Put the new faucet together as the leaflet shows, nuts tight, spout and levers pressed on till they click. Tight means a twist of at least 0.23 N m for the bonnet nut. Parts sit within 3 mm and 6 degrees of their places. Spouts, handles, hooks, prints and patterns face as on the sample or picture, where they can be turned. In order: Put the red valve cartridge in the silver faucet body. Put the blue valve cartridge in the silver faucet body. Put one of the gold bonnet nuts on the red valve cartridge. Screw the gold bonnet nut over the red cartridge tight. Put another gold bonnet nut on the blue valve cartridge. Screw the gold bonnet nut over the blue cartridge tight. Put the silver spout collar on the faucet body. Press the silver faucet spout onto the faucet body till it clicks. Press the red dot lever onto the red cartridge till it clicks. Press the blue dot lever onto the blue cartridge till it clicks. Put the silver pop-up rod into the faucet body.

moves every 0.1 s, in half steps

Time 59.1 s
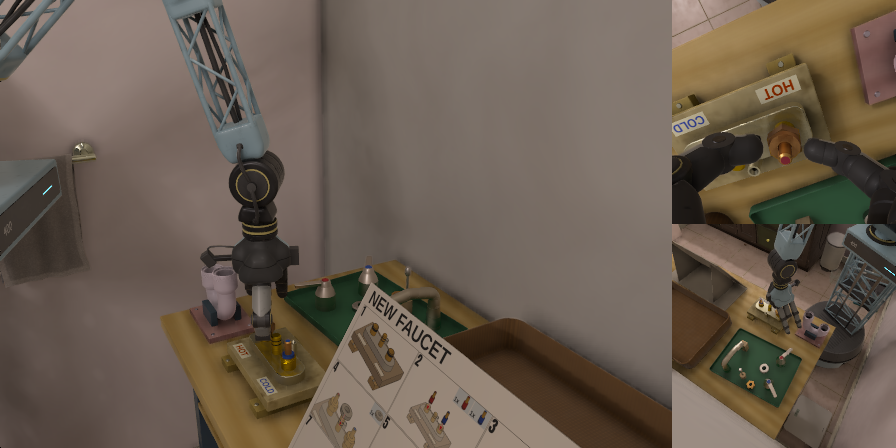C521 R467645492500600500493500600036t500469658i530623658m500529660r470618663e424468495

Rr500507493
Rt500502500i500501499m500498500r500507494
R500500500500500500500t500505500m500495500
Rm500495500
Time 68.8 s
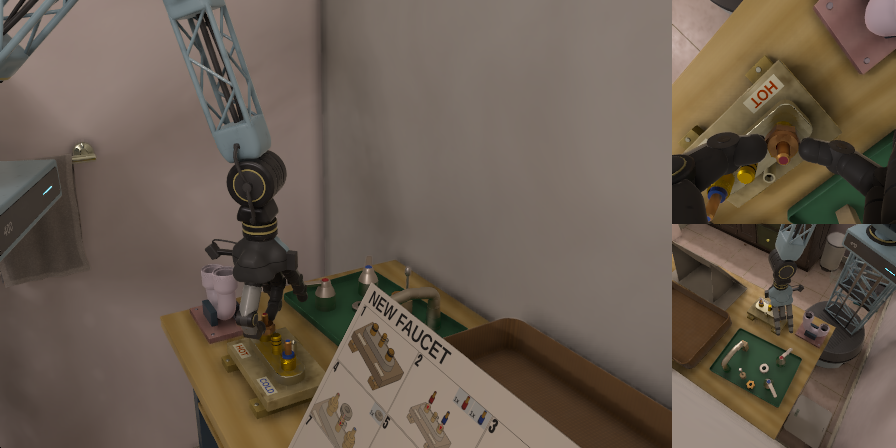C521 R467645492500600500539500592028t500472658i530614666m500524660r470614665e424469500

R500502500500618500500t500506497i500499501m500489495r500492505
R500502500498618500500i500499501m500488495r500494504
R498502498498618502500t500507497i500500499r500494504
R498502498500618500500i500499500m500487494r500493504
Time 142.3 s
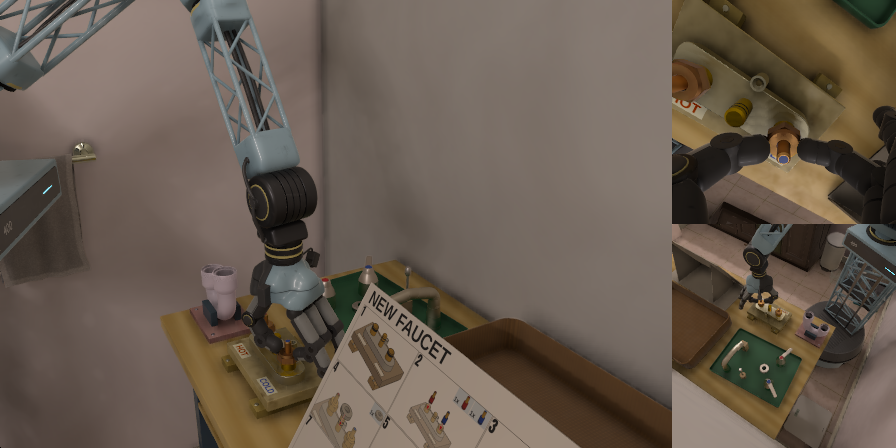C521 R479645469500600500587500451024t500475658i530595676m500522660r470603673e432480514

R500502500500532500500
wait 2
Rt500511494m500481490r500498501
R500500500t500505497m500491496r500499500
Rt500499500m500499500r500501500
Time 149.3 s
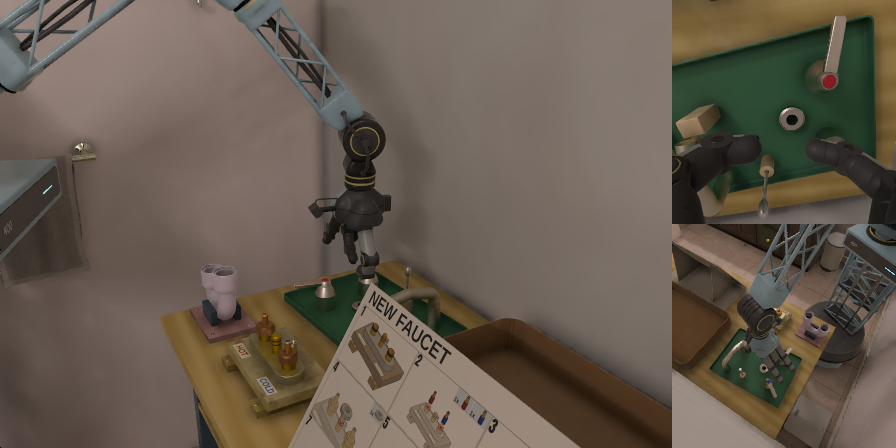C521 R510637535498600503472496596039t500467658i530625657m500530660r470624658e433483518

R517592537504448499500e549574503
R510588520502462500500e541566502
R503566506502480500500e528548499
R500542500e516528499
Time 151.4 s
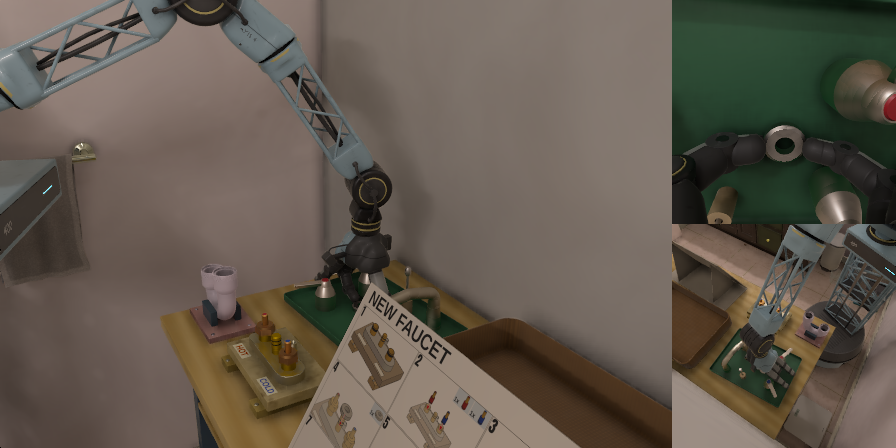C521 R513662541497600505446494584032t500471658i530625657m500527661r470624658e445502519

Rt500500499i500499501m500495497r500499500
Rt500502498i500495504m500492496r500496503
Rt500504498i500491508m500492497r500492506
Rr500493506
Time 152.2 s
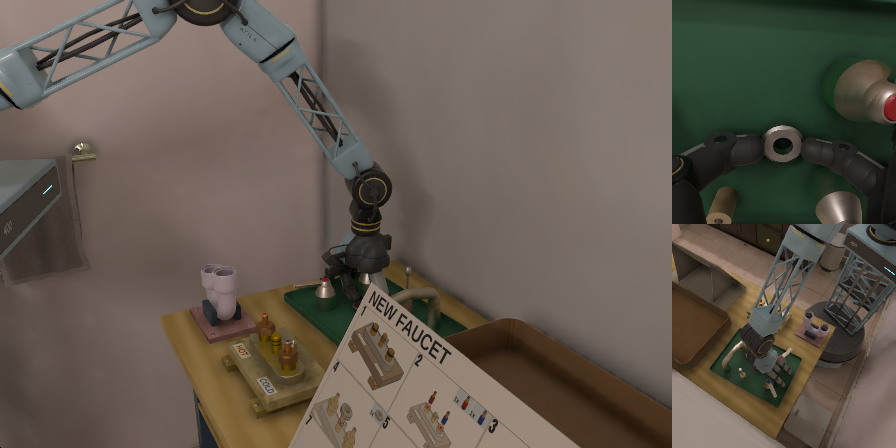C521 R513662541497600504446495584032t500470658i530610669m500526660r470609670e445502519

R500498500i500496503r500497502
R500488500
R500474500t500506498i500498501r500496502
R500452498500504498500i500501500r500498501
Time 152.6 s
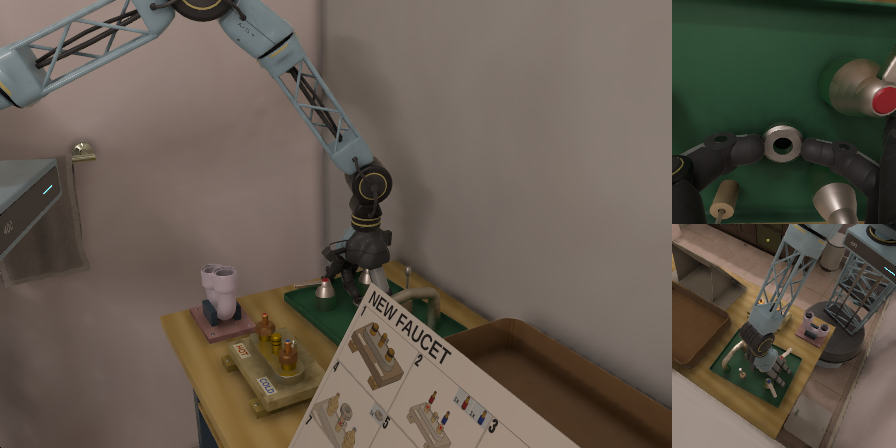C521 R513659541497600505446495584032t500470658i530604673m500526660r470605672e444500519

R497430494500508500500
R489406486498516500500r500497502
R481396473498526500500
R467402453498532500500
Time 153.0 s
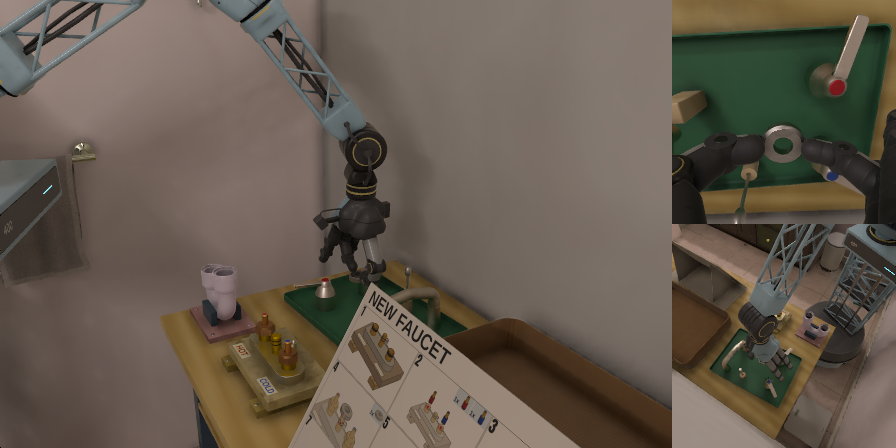C521 R510640537499600504458496591032t500470658i530607671m500526660r470603673e436487517

R454418431498536500500r500499500e442420483
R442448411498538500500
R434474403496540501500
R431494397496542503500r500497501
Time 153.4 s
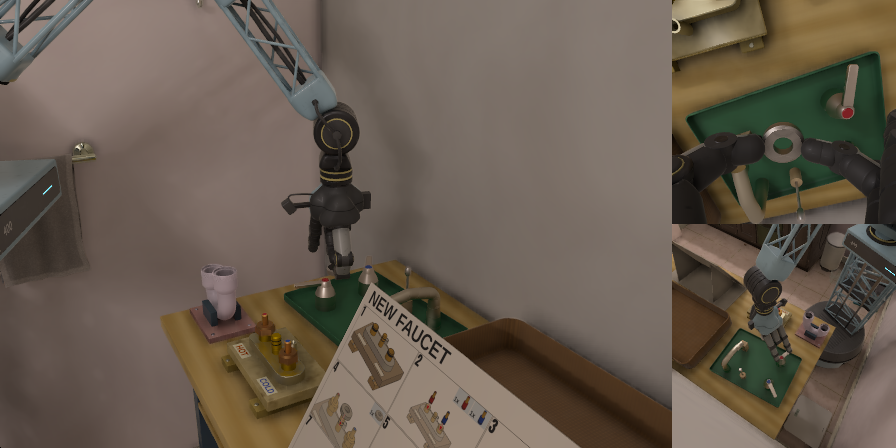C521 R498630519500600503485497599032t500470658i530607671m500526660r470602673e426472512

R433500395496542503500
R431500395498540500500m500492497r500496502
R431500397498538500500r500496502e476470470
R432504399496536501500
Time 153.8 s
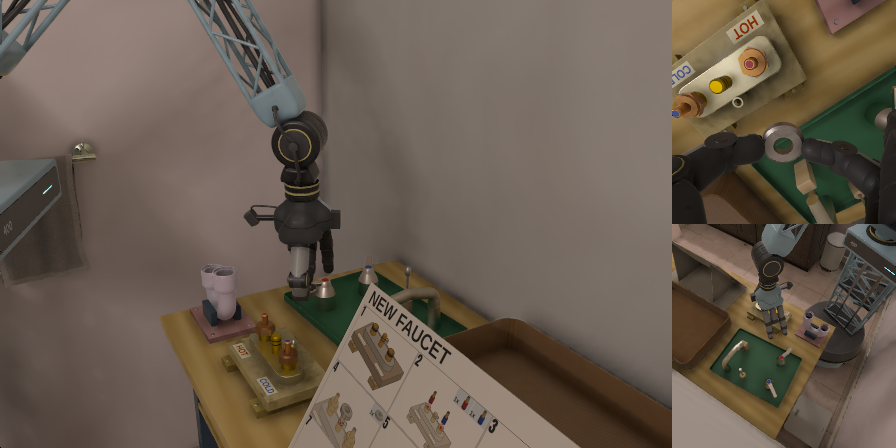C521 R484630497501600502514498599032t500471658i530607671m500526660r470597676e420465505

R434510403496532503500
R445522415498524502500
R457534435498516502500
R477538466498510500500
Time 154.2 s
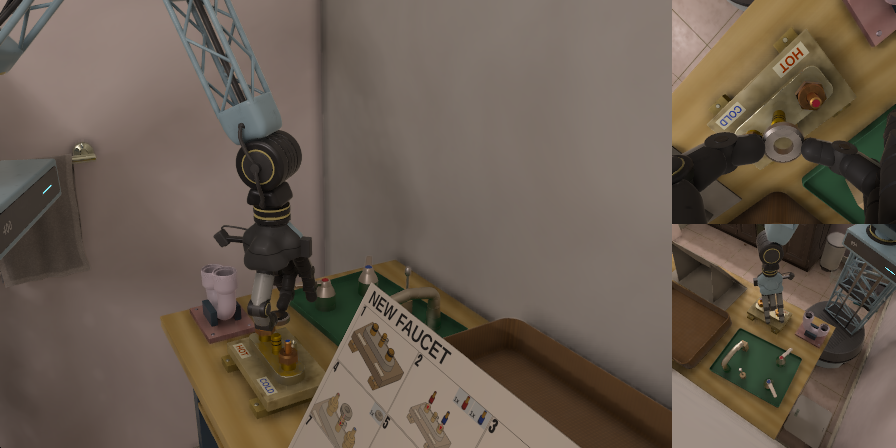C521 R473636481500600501529499596032t500471658i530607671m500526660r470596676e419464497

R492532489
R498518498
hold
hold
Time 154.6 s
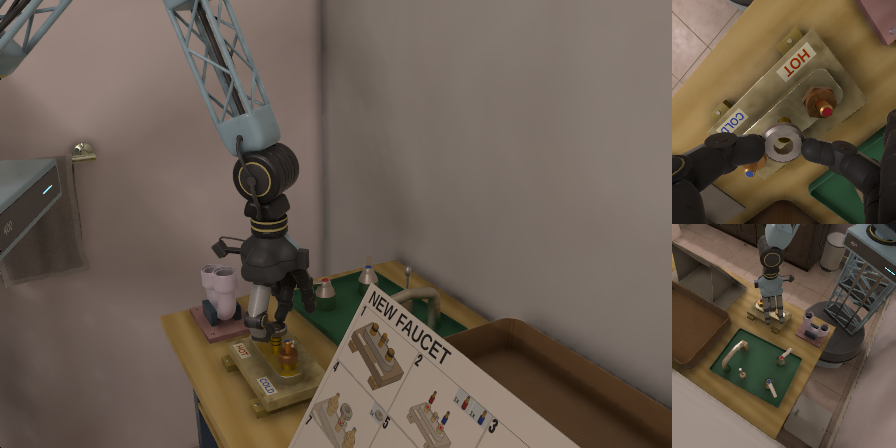C521 R473639481500600500530500595032t500471658i530607671m500526660r470596676e422466496

hold
R500502500502500500500
R502506502508500498500
R502510500507500497500
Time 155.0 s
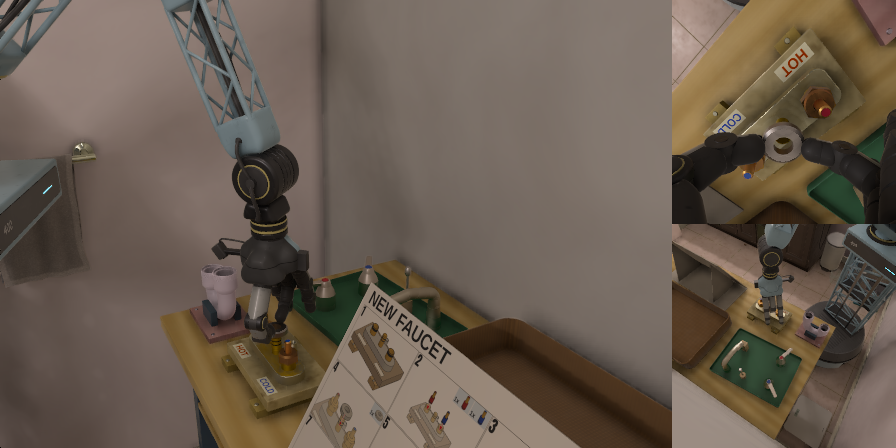C521 R473640481501600503530497595032t500471658i530607671m500526660r470596676e422467493

R500510500
R498512502
R500512502
R500512498502500500500
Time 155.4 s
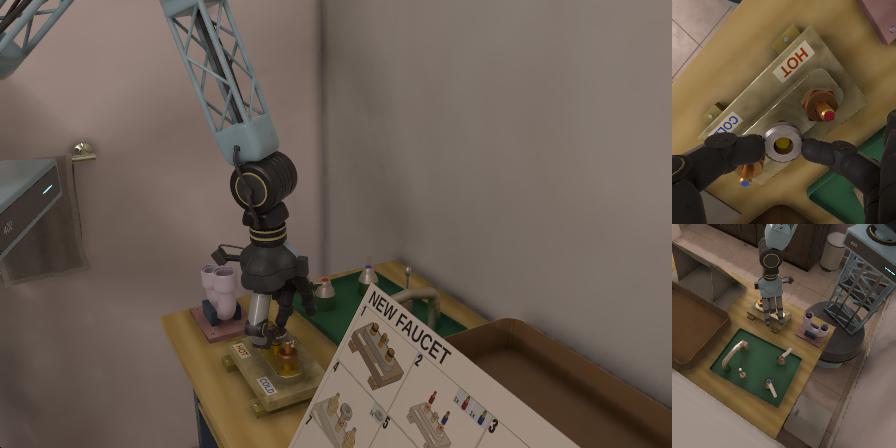C521 R473642481502600504530496595032t500471658i530607671m500526660r470596676e424468490

R500510498
R500510500
R500512502
R500512502
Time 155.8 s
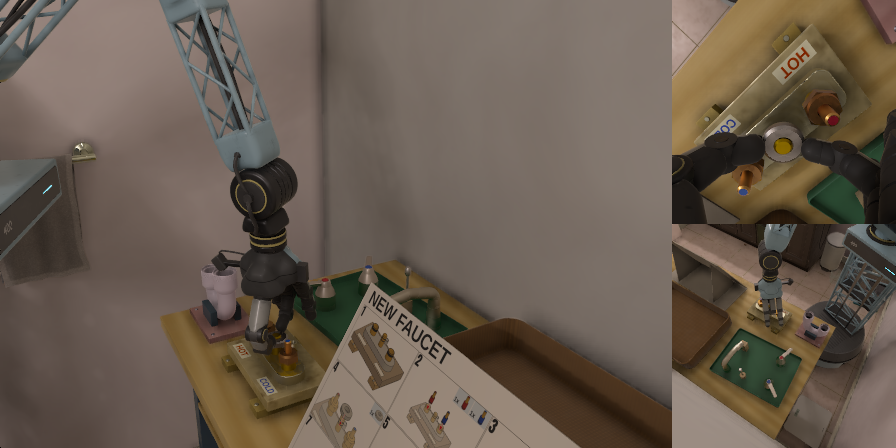C521 R473645481502600504530495595032t500471658i530607671m500526660r470596676e425470489

R500512500
R500510500
R500510500
R500510500
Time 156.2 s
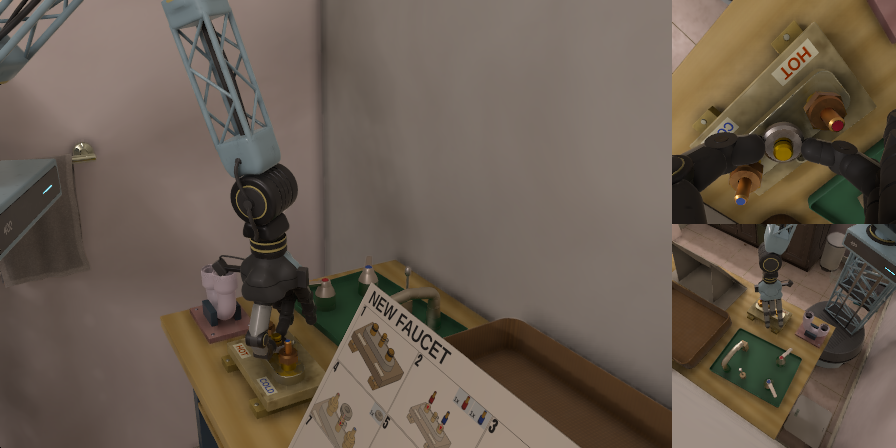C521 R473647481502600504530495595032t500471658i530607671m500526660r470596676e427471488

R500512500
R500512500
R500512498
R500510498
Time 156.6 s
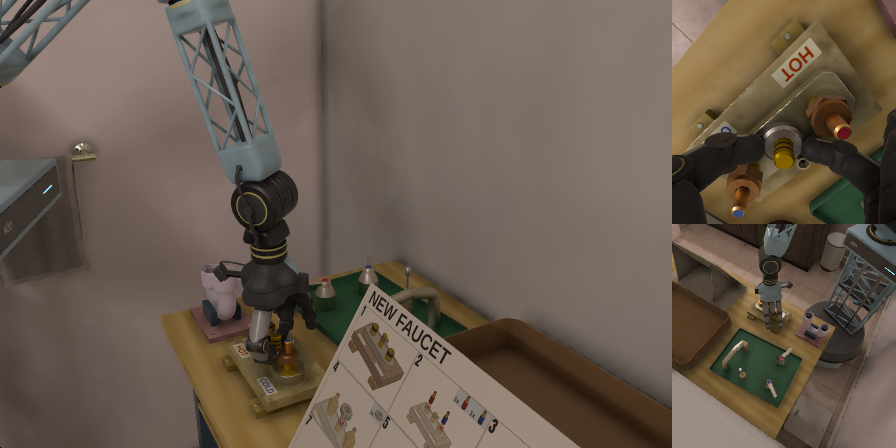C521 R473650481502600504530495595032t500471658i530607671m500526660r470596676e428473487

R500510500
R500512500
R500498500
hold
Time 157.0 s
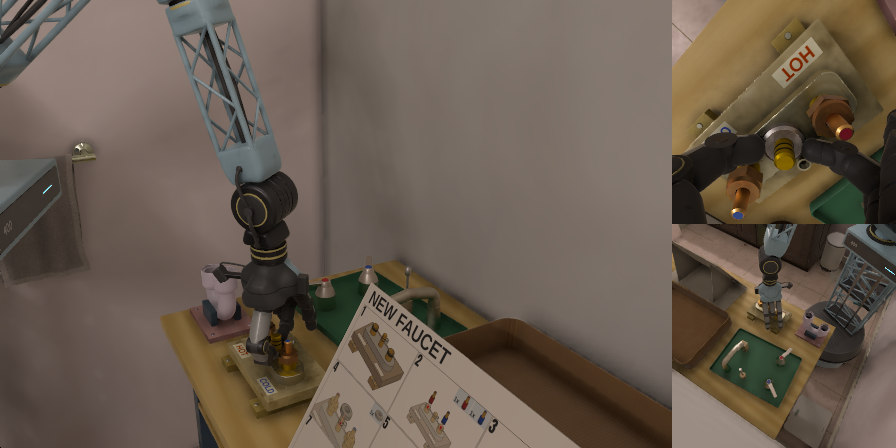C521 R473650481502600505530495595032t500471658i530607671m500526660r470596676e429473487

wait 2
R500500500
hold
Rt500503498m500494498r500499500
Rt500501500i500501500m500498500r500499500
R500498500t500499500m500501500r500501500
Rr500501500
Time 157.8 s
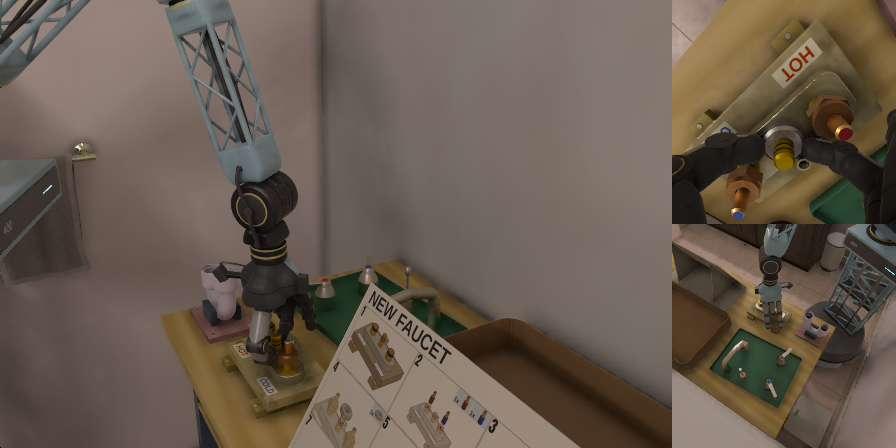C521 R473650481502600504530495595032t500471658i530606671m500526661r470595676e429473487

R500494500t500498500i500501500m500502500
R500482500t500497500i500507496m500504500r500510494
R500466500i500511492r500517490
R502440502i500508494r500518489
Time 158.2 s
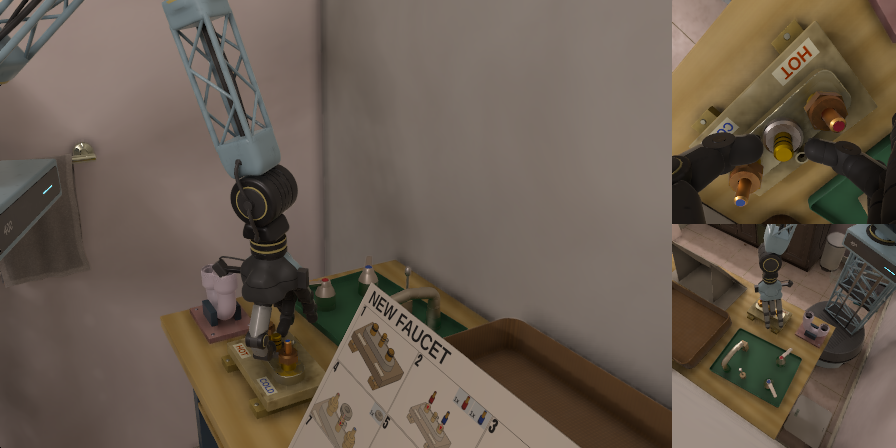C521 R473646481502600504530495595038t500468658i530612667m500530661r470604672e426471488

R512422508498498500500i500509493r500518488
R541412523498496500500i500508493r500513490
R571422539498494502500i500507494r500509493
R598446552498494502500i500504496e504506554
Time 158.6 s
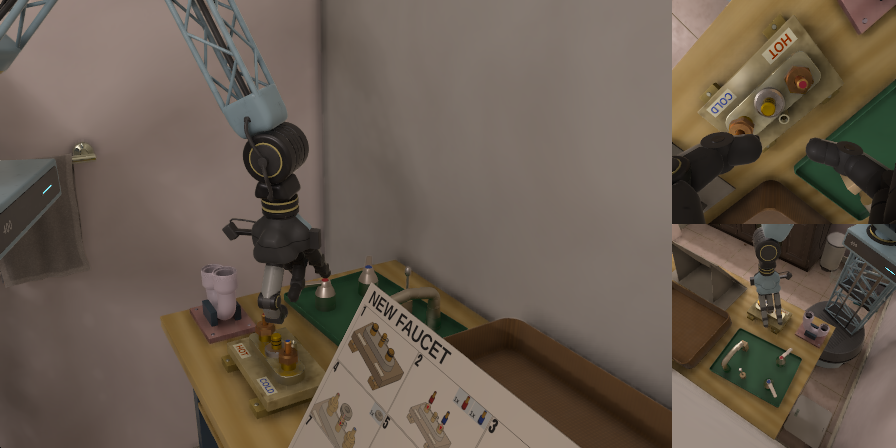C521 R481630485502600504528496596040t500468658i530621660m500531661r470621660e418463494

R607472561498492502500i500504496r500505496e529528556
R614490564498492500500r500503497
R616498563498492500500i500505496
R614500562498494500500i500503497
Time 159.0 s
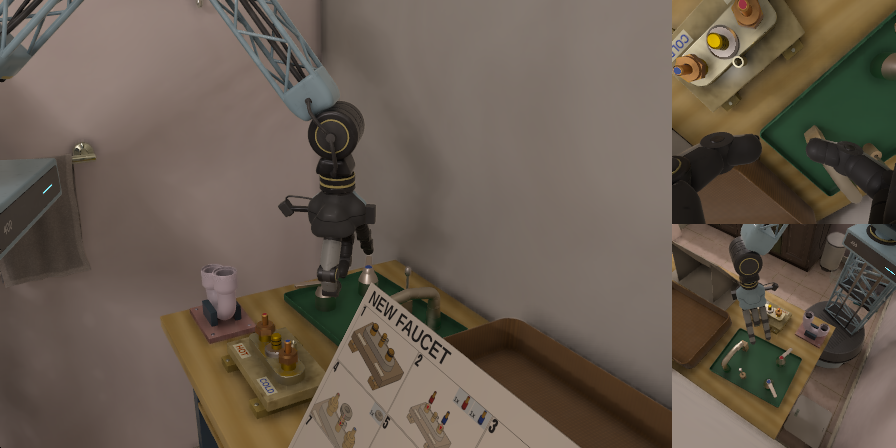C521 R501626496501600503523497597040t500467658i530621660m500531661r470624657e426471504

R614500564498492500500i500503497
R614500564498492498500
R616502561498492498500e548576538
R614506562498494498500e550584537
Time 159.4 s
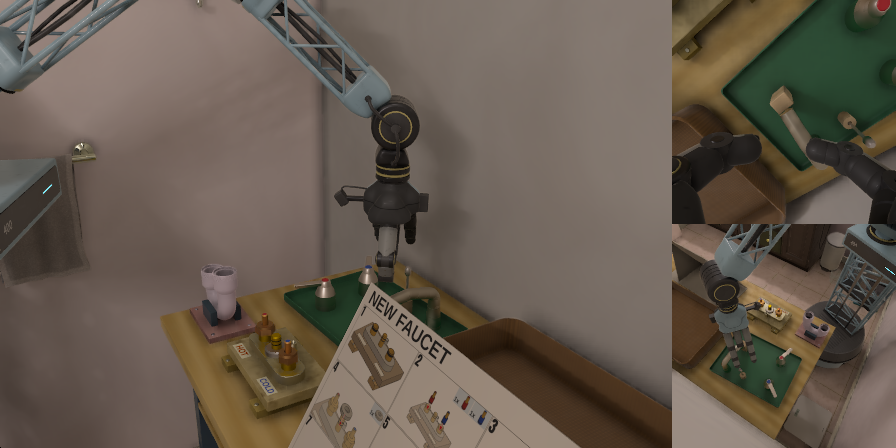C521 R527626510499600501517500598040t500467658i530625657m500531661r470625657e436485512

R609514560500494498500e551590531
R593526551500496498500e547590521
R570538537
R539540521500498498500
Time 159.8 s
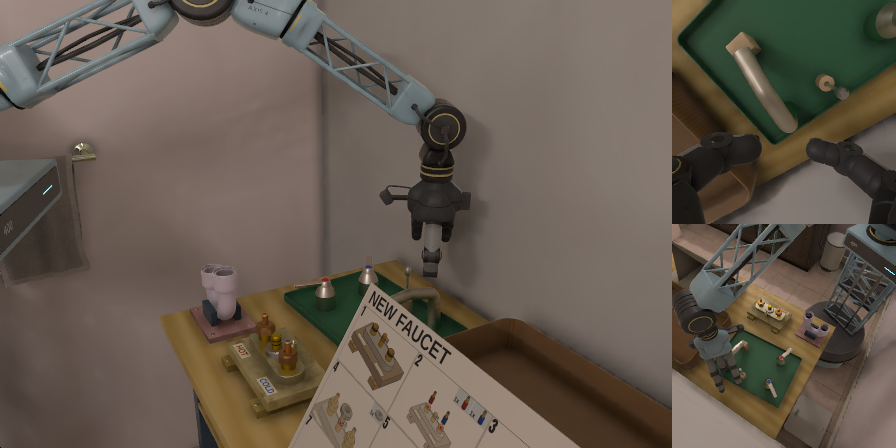C521 R546631521499600499515501599040t500467658i530625657m500531661r470625657e446504517

R514534508
R500518498
hold
hold
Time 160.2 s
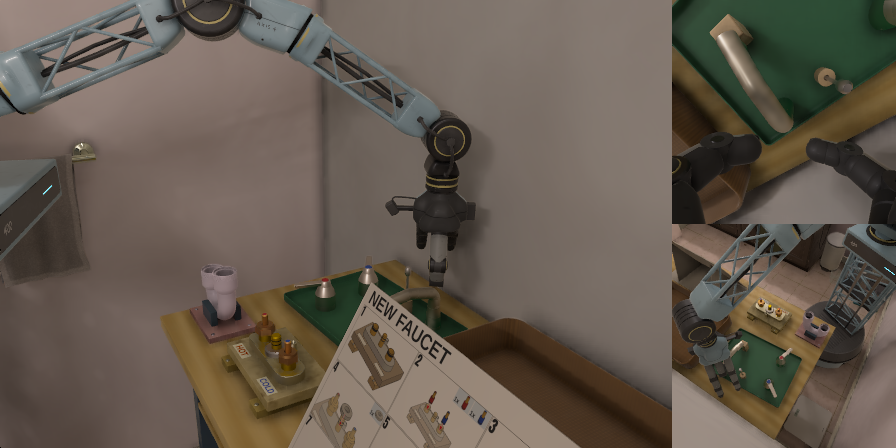C521 R548635522499600499514501599040t500467658i530625657m500531661r470625657e448508517

R500502500t500501500m500499499
R500510500i500499501m500497499r500499501
R500524498t500503499i500496504m500495498r500496504
R498542498500496500500t500501500i500500501m500499500r500500501
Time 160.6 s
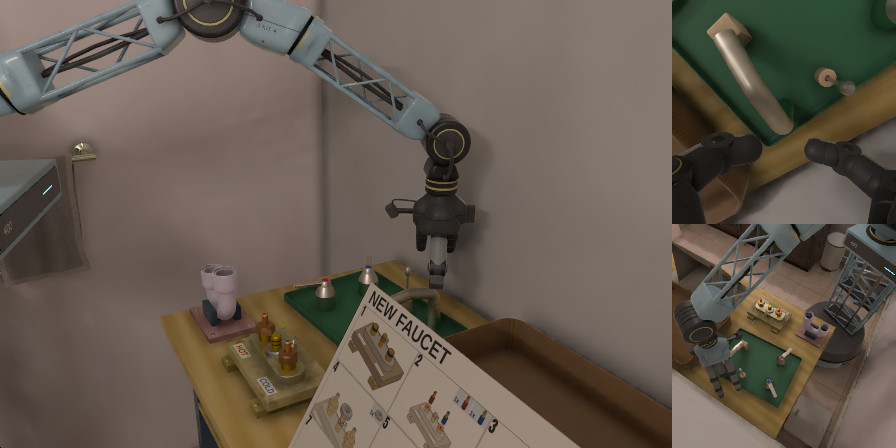C521 R548637522500600500514501599037t500468658i530624658m500528660r470624657e449509517

R500556500i500501499
R500558500500496500500
R500550500
R500534500i500503497
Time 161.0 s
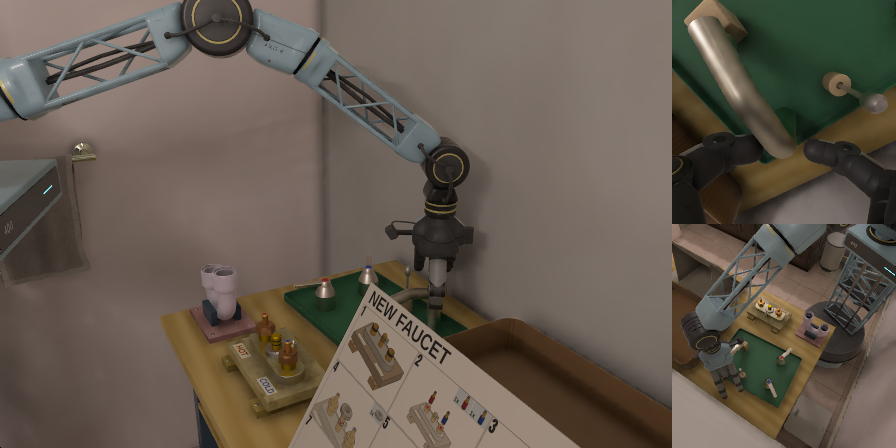C521 R548648522499600499511501599036t500469658i530622659m500528660r470623658e451516517

R500524500
Rr500502498
hold
hold
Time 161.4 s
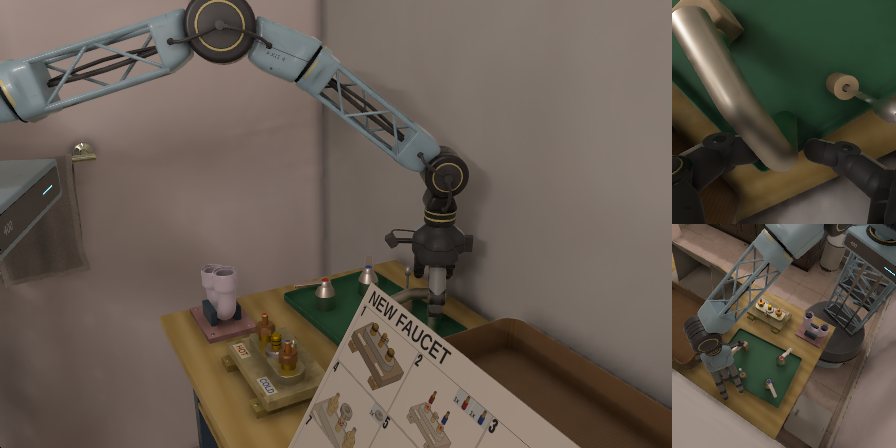C521 R548652522499600499511501599036t500469658i530622659m500528660r470623658e452518517

hold
Rt500502500i500502498m500498500r500502498
R500500500t500505500m500495500
hold
Rt500504500m500495500
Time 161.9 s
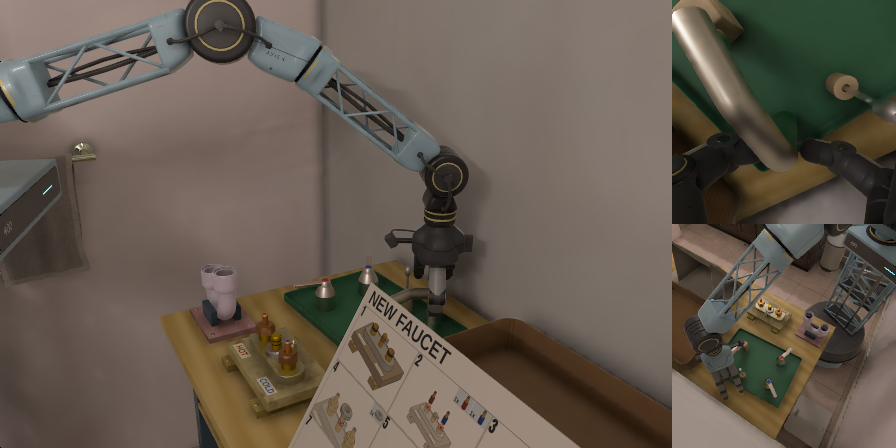C521 R548652522499600499511501599028t500473658i530621660m500524660r470622659e452518517

Rt500503500m500495500
Rt500503500m500495500
Rt500503500m500495500
Rt500499500m500499500
Rt500505497i500501499m500490495r500500499
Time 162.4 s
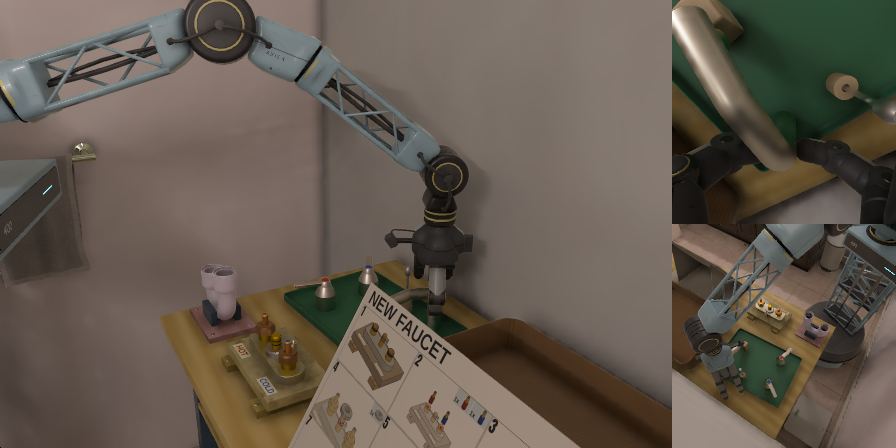C521 R548652522499600499511501599022t500475658i530621660m500520660r470622659e452518517

Rt500512493i500498502m500480488r500497502
R500498500t500518489i500494505m500473482r500494505
R500486500t500517491i500492506m500475484r500494505
R498470500t500518491i500492506m500473483r500495504
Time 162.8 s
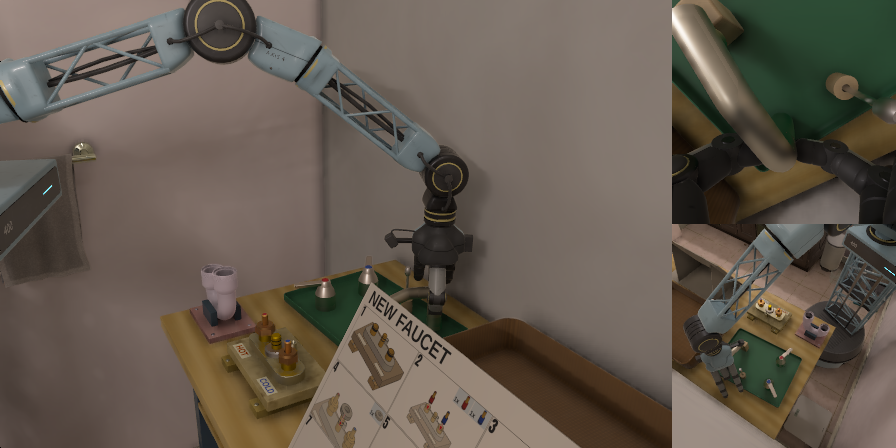C521 R548651522499600500511501599018t500477656i530616664m500518659r470614666e452518517

R496442499t500517492i500493505r500496503
R491416496500498500500i500493504r500496503e476438501
R475394485i500494504e465414497
R456388474500498500500i500495503r500498501e451396491
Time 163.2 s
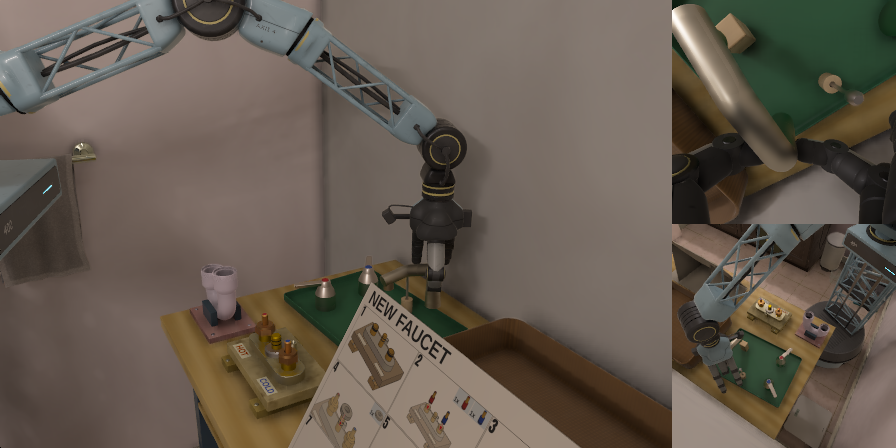C521 R546636521500600500510500599018t500477657i530607671m500518659r470609669e447505516

R429404459i500494503
R409428448500498502500i500496502
R393460441i500496502m500472482r500497502
R384482435500498502500i500496502r500495503
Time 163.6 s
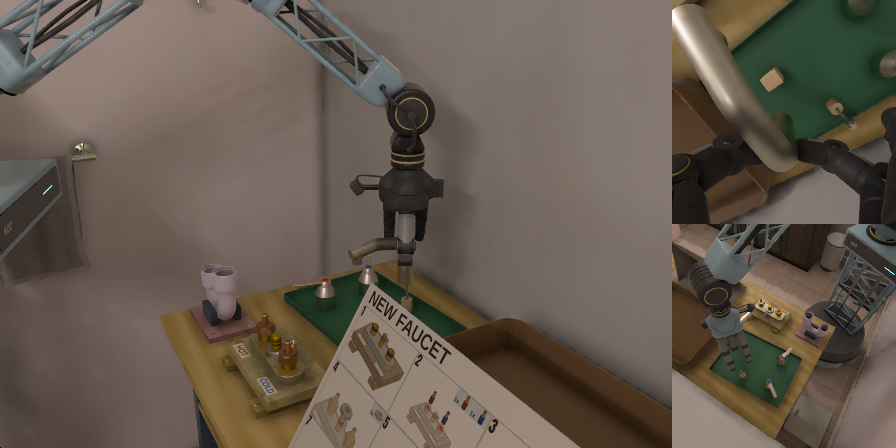C521 R529621511501600500509500600018t500477657i530602673m500518659r470608670e435483511

R379496432498498502500
R379496432498498502500e444432472
R380498436i500497501r500498501e446438474
R379500434500498502500e447444467
